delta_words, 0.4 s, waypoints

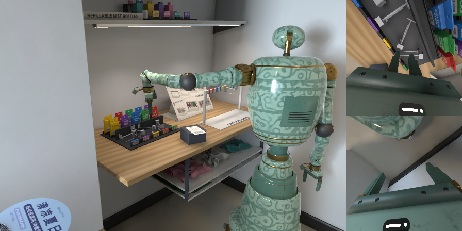R 932 1032 1576, 0 100 0, -27 0 96, 110. L -133 526 1587, 8 100 0, -7 1 100, 24. Base. Camera 1500, 0 33 94, 100 -1 0

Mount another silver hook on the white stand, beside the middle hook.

R right 0 L left 15 down 68 near 8 tipaway 1 cw 11 tipleft 1 B500500500
